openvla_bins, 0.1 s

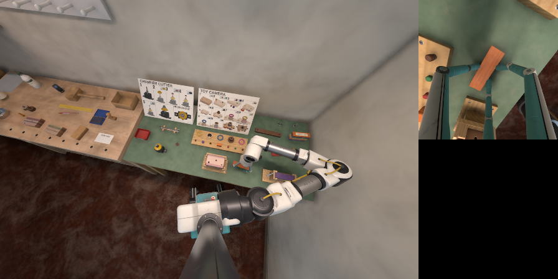R 230 192 999, 1 41 91, -32 86 -39, 41, tips 0 -29 199, 21 14 199, -22 14 199. Base. Head -8 66. Camera 1862, -1 -41 -91

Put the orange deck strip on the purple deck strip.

128 125 121 128 128 128 37 128 128 128 128 128 128 128 128 128 128 128 128 128 128
